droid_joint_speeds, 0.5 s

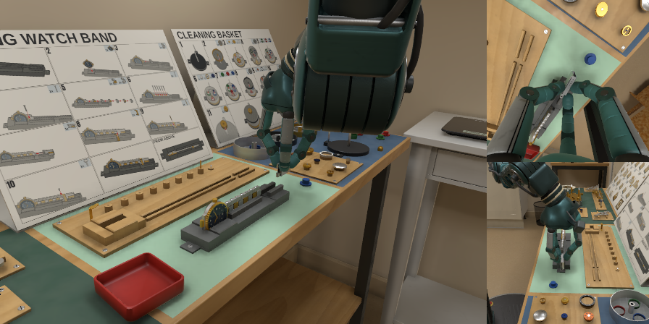R joints 84 21 87 35 -87 121, 188 -437 61, 0 0 -100, -94 35 -1, 10, tips 0 -14 153, 11 7 152, -11 7 152. Torso joints 779. Base. Camera 88 206 295, 25 -90 -35, -96 -28 3

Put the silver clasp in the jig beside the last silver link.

[0.02, -0.01, 0.00, 0.01, 0.00, -0.02, 1.00, 0.000, 0.000, 0.000, 0.000, 0.000, 0.000, -0.001, -0.003, 0.000, 0.000, 0.000, 0.000, 0.000]
